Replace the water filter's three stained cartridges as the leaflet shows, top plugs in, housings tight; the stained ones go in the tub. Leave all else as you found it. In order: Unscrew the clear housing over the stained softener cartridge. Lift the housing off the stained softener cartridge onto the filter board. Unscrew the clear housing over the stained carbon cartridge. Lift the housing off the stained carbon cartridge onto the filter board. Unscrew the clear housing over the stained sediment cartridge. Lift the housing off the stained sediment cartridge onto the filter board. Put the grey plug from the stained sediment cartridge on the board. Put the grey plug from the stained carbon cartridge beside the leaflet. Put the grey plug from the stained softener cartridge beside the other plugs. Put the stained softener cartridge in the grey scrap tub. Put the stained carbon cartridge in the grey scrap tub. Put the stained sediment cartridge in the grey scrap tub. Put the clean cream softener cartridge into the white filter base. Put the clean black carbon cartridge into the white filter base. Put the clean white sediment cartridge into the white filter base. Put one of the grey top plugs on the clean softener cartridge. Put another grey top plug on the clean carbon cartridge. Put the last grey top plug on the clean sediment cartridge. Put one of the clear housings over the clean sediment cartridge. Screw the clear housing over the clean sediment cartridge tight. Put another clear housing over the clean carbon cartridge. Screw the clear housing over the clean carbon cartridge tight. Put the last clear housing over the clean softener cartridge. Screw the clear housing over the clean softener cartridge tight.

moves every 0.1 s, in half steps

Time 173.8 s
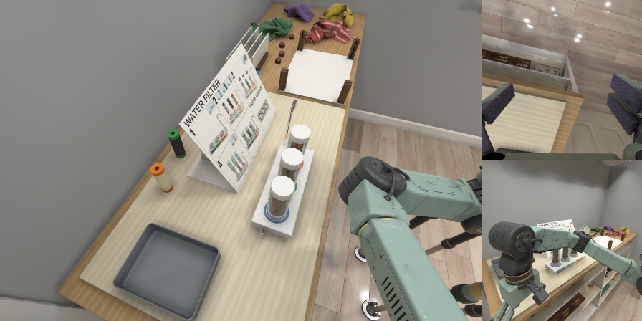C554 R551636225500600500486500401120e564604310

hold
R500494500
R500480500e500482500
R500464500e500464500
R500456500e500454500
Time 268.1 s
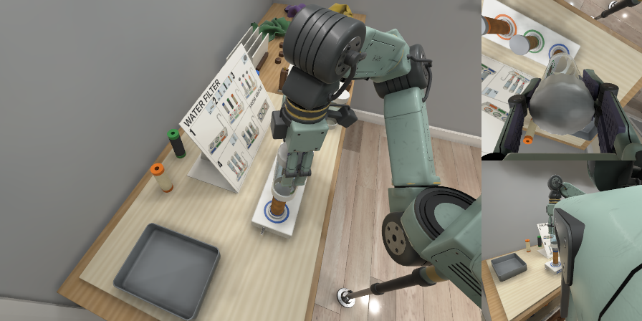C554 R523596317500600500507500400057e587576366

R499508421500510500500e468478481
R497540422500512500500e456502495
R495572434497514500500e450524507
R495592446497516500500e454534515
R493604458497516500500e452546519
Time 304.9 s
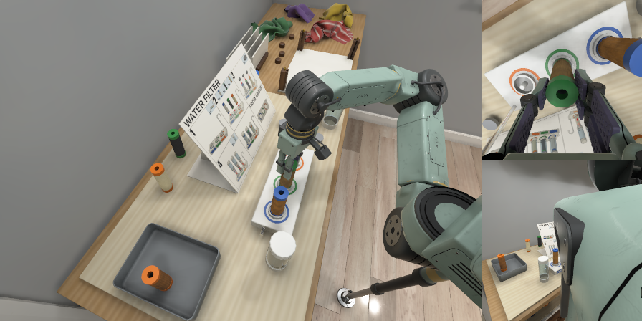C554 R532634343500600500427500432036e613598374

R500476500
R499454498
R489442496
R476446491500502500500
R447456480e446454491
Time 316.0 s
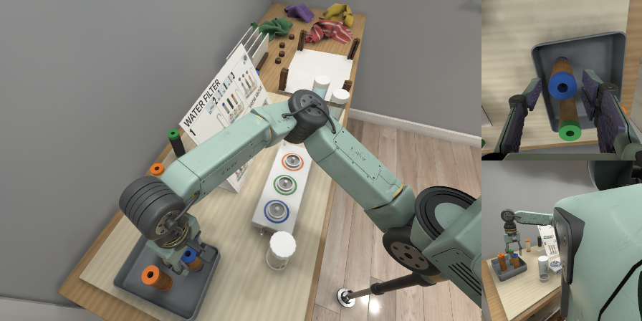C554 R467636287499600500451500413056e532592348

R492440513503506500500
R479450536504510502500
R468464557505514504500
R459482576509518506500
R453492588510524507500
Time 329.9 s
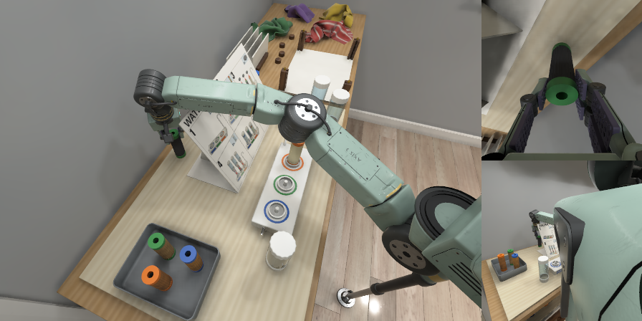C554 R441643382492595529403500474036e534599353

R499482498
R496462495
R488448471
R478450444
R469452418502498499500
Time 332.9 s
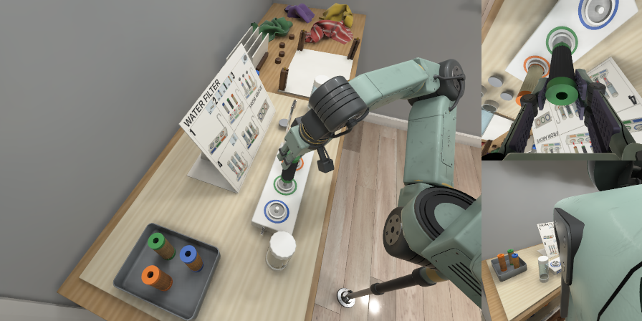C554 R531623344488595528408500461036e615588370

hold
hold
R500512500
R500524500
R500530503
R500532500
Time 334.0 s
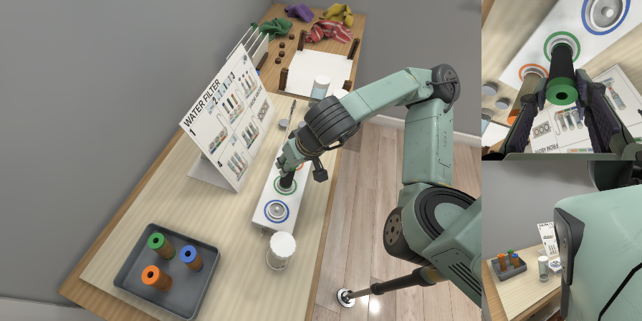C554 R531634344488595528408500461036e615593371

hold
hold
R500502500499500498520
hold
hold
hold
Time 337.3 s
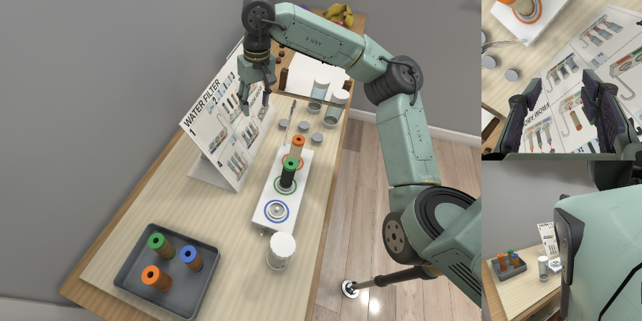C554 R508613385500600500409500459056e590588372

B502493503
B503489505
B504485506
B505481507
B505477508
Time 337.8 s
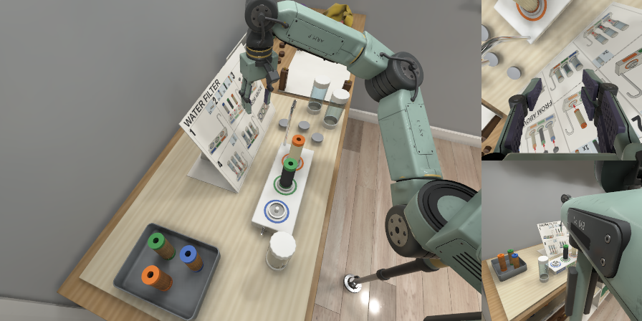C554 R510613388500600500409500458056e592588377

B506474510
B507471511
B508469512
B509465514
B510462515
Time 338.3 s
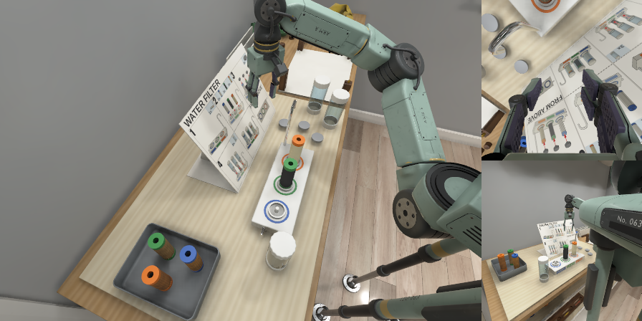C554 R515613395500600500411500454056e598588387

B510461515
B511460515
B511457517
B511456517
B512455517
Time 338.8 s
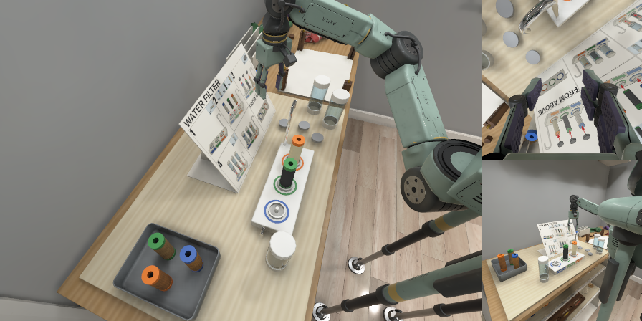C554 R522613405500600500414500449056e604588403

B512456517
B512455518
B511455517
B511455517
B511456517
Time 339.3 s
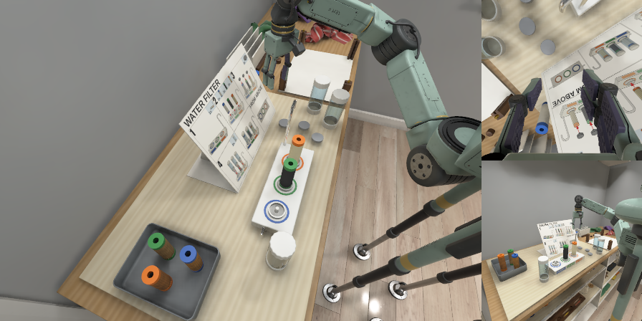C554 R528613417500600500418500443056e611588420

B512457517
B511460516
B510461515
B509463514
B509465513
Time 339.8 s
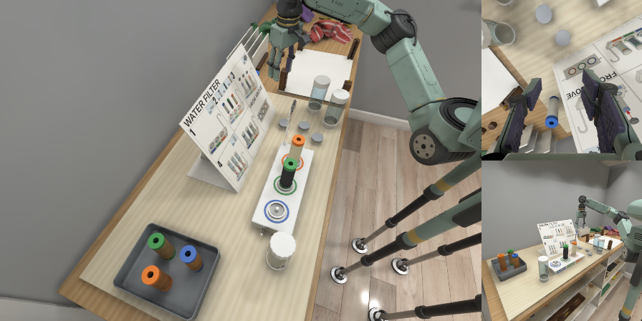C554 R532613428500600500421500438056e615588435

B508469512
B507472511
B506475510
B506477509
B505481507
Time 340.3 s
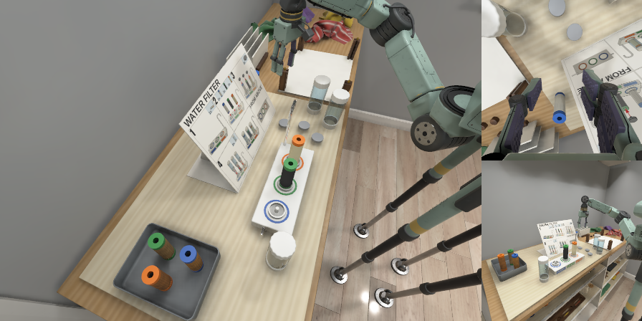C554 R535613435500600500424500435056e618588446

B504485506
B503489504
B502492503
hold
hold
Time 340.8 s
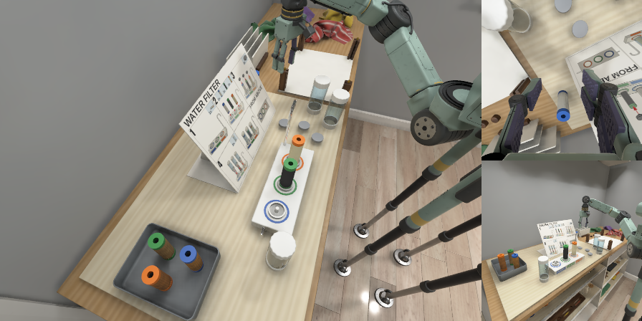C554 R536613439500600500425500434056e618588450

hold
R495506521500502500500
R487514547500506500500
R477522572500512500500
R467528586500516500500
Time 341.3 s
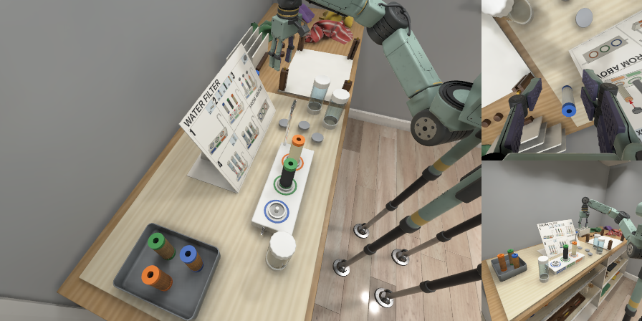C554 R534616447500600500422500438056e617589450

R456532586500518500500
R446536581503520501500
R434542558503520501500
R429546532503518501500
R436542510503512501500
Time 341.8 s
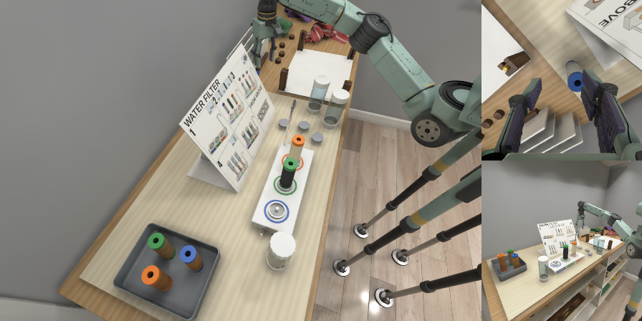C554 R519626465501600499412500453056e601595445

R455530499503506501500
R477514495
R490504497503502501500
hold
R500500500
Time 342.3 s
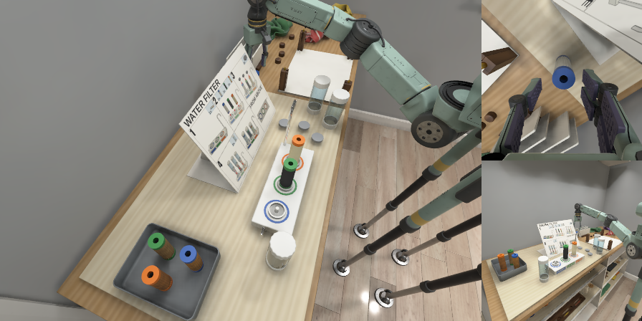C554 R513630464500600500410500456056e596596442

R500504500
R498516501
R496532499
R494544502
R496546501
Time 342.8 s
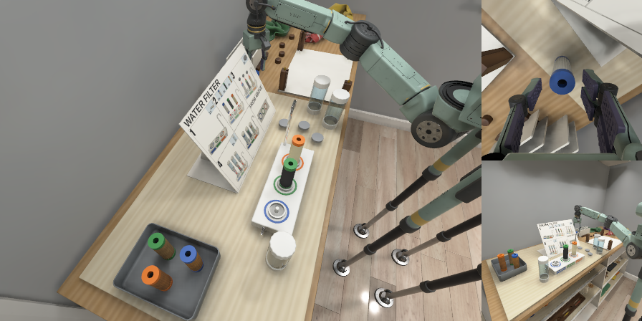C554 R512636465500600500410500456056e596599444

R498542501
R499532498
R500518500
hold
hold
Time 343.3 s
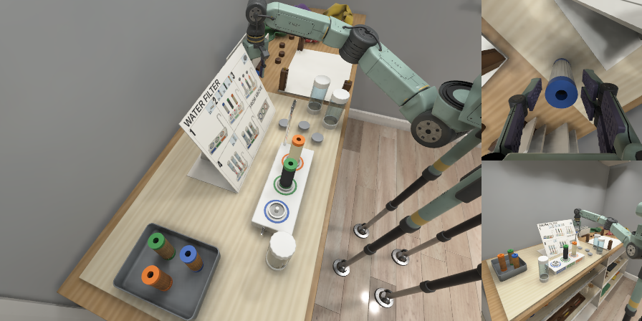C554 R512643465500600500410500456056e597603446

R500498500500500500471
hold
hold
hold
hold
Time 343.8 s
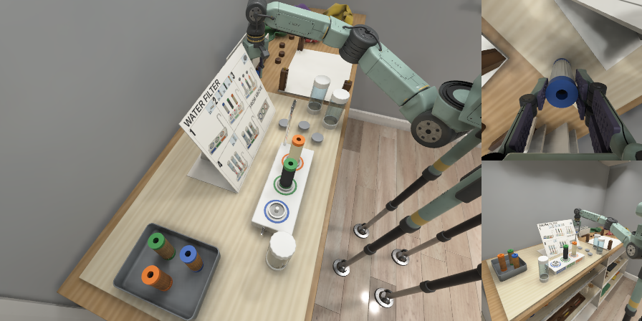C554 R512643465500600500410500456037e597603446

hold
hold
hold
hold
hold
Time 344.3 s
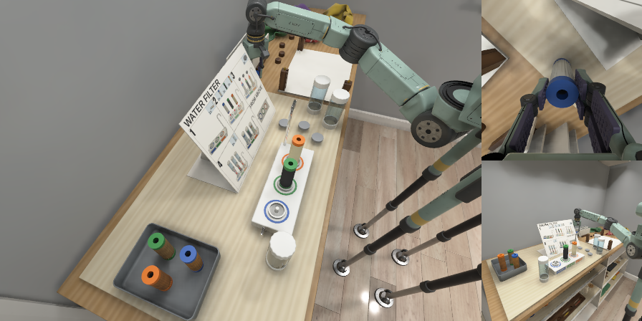C554 R512643465500600500410500456036e597603446

R500482500
R506460498
R526442491501498502500
R554434485500496500500
R575436479498494501500
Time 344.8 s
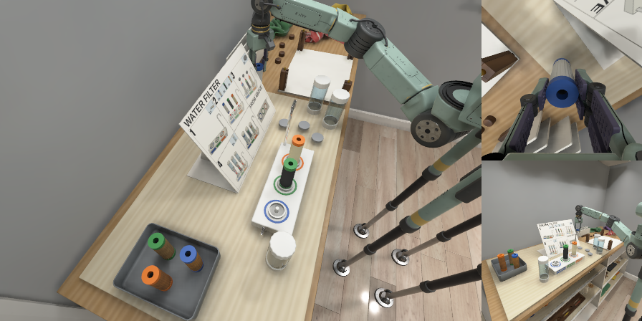C554 R517632463500600501411500454036e603597447

R585438470497494499500
R579444453499492498500
R562450435499492498500
R535462415497492499500
R512472398497492499500
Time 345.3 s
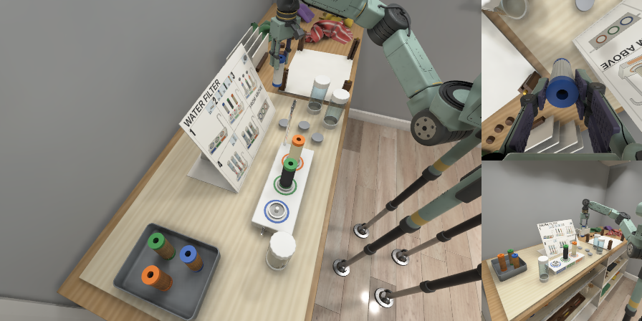C554 R535618449499600501414499448036e619590451

R491482386499490498500
R477490387499490498500
R466494389497490499500
R463498392497490499500
R461498393500488500500
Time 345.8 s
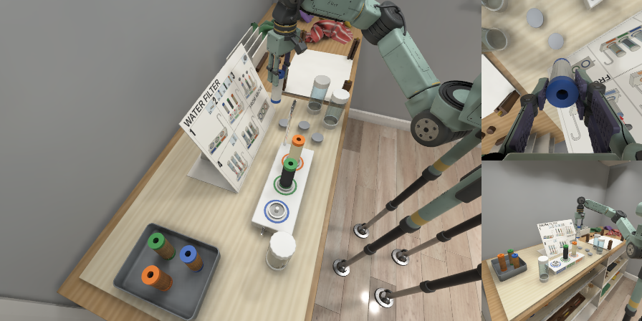C554 R529616420500600501419500441036e609587445

R461498393500488500500
R463498390498488501500
R466500393498490501500
R468500394499490503500
R472500391501490502500
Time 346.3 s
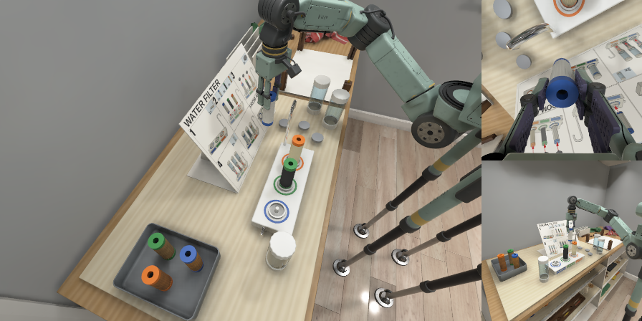C554 R519615391500600500426500433036e593584434

R473498389500488500500
R477498387500490500500
R480498390498490501500
R485500388498490501500
R492502388499490503500
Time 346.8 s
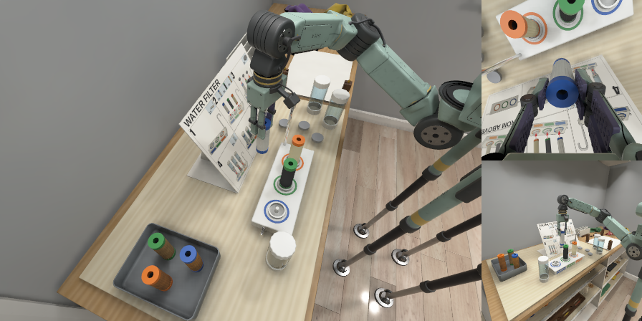C554 R513615361501600500433501426036e578583416

R497506386501492502500
R509512388500492500500
R519516393498492501500
R531524397498492501500e481498454
R538528404498494501500
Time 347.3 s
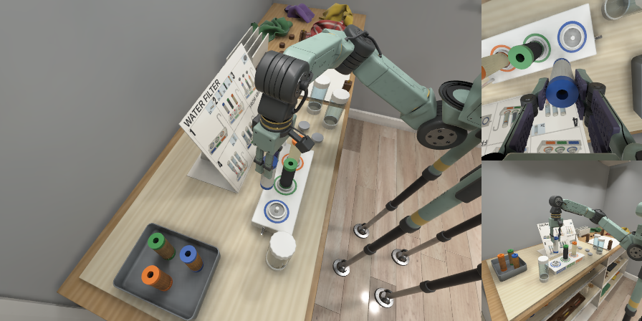C554 R517619332500600501438500421036e570583400

R538526427500496500500
R530520453
R517510477
hold
R500500500
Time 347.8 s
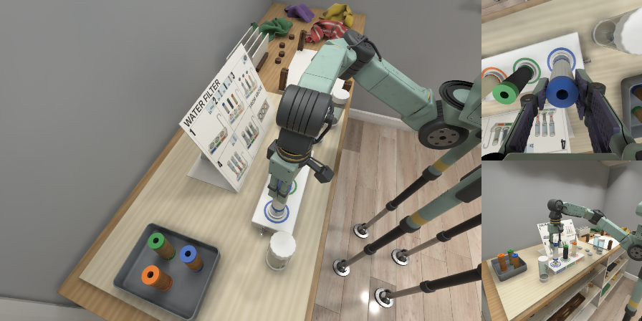C554 R523623320500600501440501420036e569583395

hold
hold
hold
R499512503
R499524504
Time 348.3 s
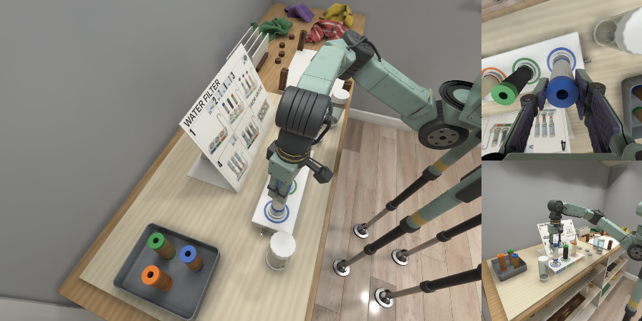C554 R523625321500600501440500420036e568584396

R499532504
R501530502498498501500
R500528500
R500526500500500500500
R500520500
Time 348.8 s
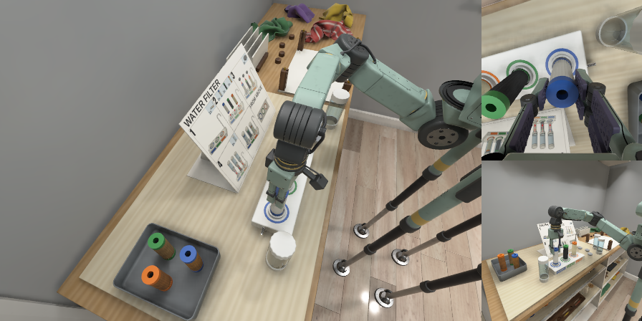C554 R523633321500600500440500420036e567587398

R499512498
R500506500
hold
hold
R500502500500500500520
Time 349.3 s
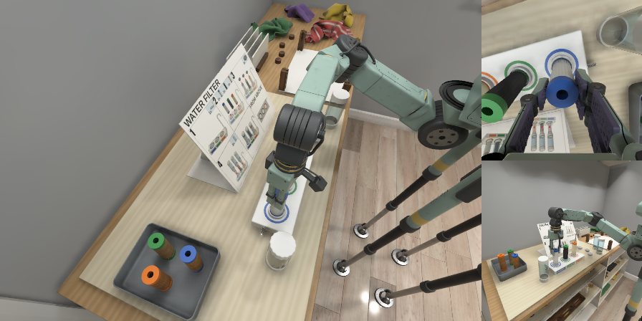C554 R523634321499600500440500420036e567588398

hold
hold
hold
hold
hold
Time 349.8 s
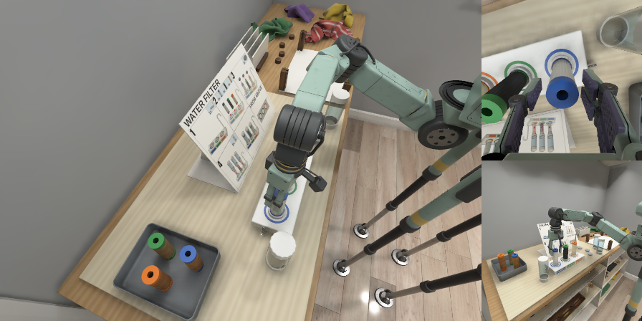C554 R523634321499600500440500420056e567588398

R500486500
R500460500
R505440502
R512434509
R532442525500500500504e516486520
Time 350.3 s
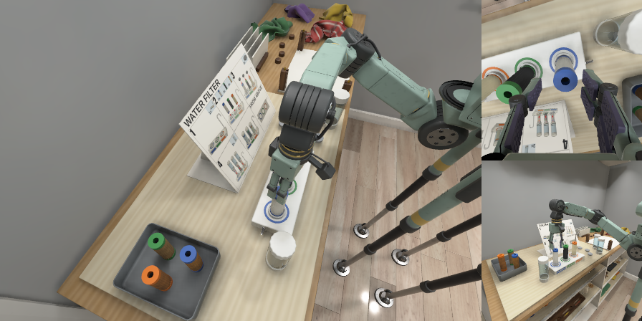C554 R525622322499600500440500420056e569583397

R557458546e518502551
R576478564499498498500
R581496573
R579512578501498497500
R574522582
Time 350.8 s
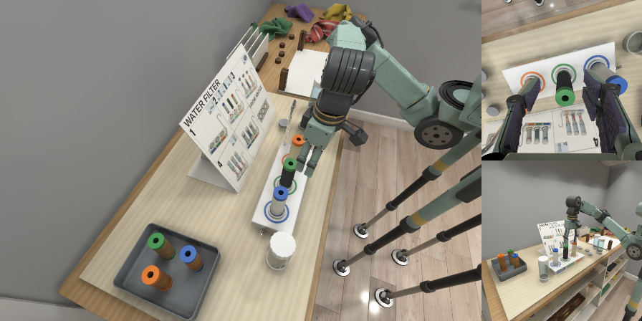C554 R544619340499600500441499419060e578584417

R569530586501498497500
R563534588e567520586
R560540589501498497500e575522584
R553542589e573532578
R548544591501498497500
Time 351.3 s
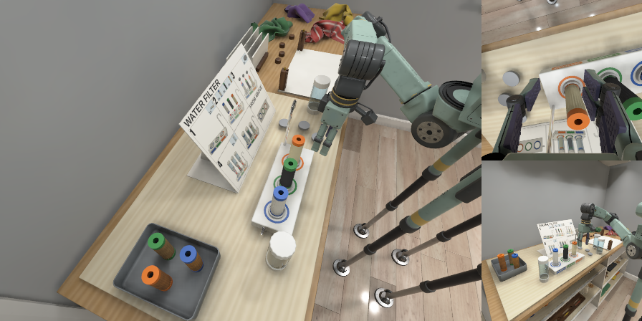C554 R560629363499600500442499418060e596591440

R541548596501496497500e583544570
R529550598e599526562
R518550598e601518551
R506552600e592528543
R493552600500498500500e585518529
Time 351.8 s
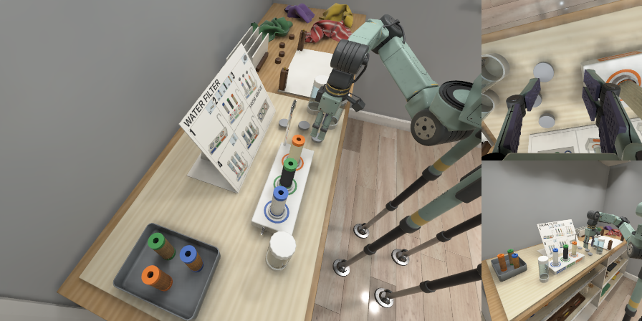C554 R565642389500600500444500417060e620600455

R483552600e572520523
R476548598502498499500e551528518
R472542582
R474534563
R483520536
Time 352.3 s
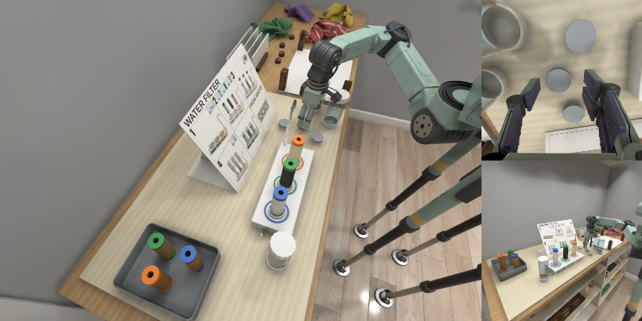C554 R559653411501600500445500416060e632607460

R492506513
R497500503
hold
hold
R500518500
R501536502
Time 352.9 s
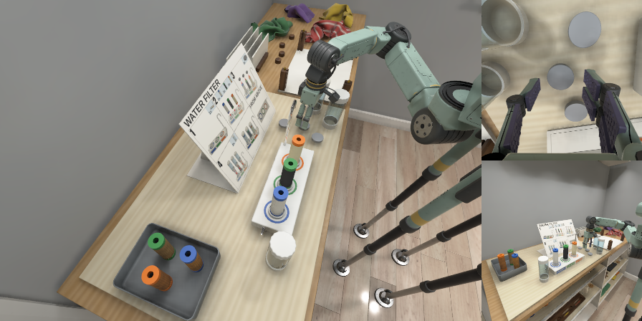C554 R558655411500600500445500416060e633608460

R501542502
R500536500
R500522500
hold
hold
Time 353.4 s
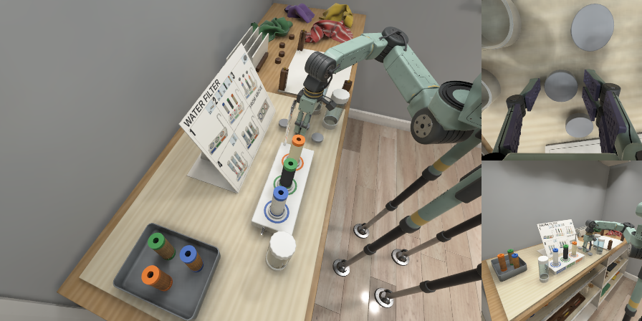C554 R558662412500600500445500416060e633612461

R500498500501500502473
hold
hold
hold
hold
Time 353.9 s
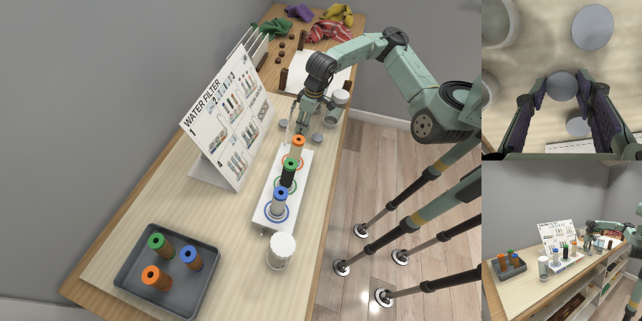C554 R558662412499600501445500416042e633612461

hold
hold
hold
hold
hold
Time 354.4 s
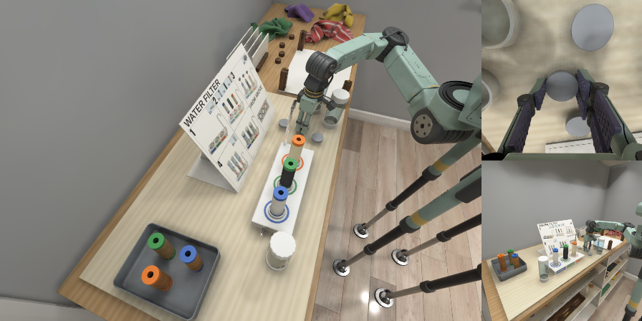C554 R558662412500600501445500416041e633612461

R500480500
R501456497
R509432484500498500500
R514420469
R513416453499498498500
